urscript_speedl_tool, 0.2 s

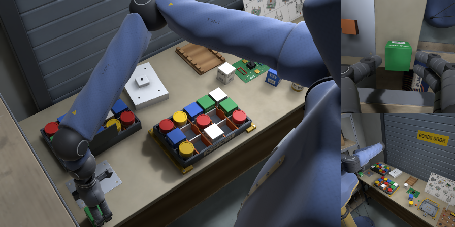R -243 1185 524, -2 100 -3, 61 -1 -79, 65, tips 0 -44 177, 15 43 178, -15 43 178. Base. Camera 1268, 0 79 61, 100 0 0

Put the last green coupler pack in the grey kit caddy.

speedl(in_tool([0.003, 0.000, 0.025, 0.00, 0.00, 0.00]), a=5)
rq_move(157)
set_thumb([0.000, 0.029, 0.000])
set_index([0.000, -0.027, 0.000])
set_middle([0.000, -0.027, 0.000])
set_base([0.000, 0.000, 0.00])
